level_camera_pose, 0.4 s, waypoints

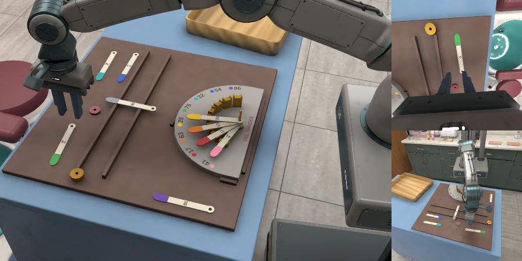R -256 692 733, -2 100 1, -97 -2 25, 26. Camera 1657, 1 71 70, 100 -2 0
R436673433498600501403498525026

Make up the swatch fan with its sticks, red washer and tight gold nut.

R432683433497600501402497518026
